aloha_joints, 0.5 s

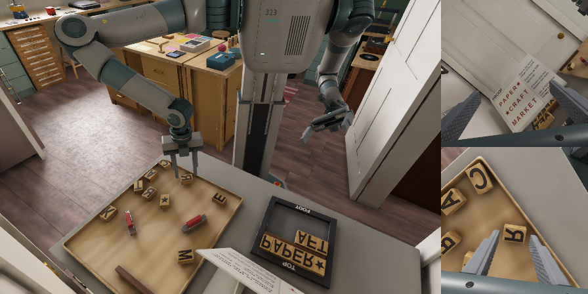R joints 84 63 -124 130 -120 63 -118, 391 -338 895, 0 0 -100, -22 98 0, 56. L joints -42 14 -4 137 111 -21 36, 360 127 1059, 83 -54 15, -32 -67 -67, 128. Torso joints 848. Base. Camera 968 -223 1530, -75 1 -66, 0 100 2
[-0.735, 0.239, -0.068, 2.395, 1.943, -0.369, 0.624, 1.00, 1.465, 1.106, -2.159, 2.262, -2.088, 1.099, -2.067, 0.44, 0.848, 0.000, 0.000, 0.000]

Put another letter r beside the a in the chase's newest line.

[-0.735, 0.240, -0.068, 2.395, 1.943, -0.368, 0.625, 1.00, 1.424, 1.088, -2.165, 2.229, -2.119, 1.071, -2.071, 0.44, 0.848, 0.000, 0.000, 0.000]
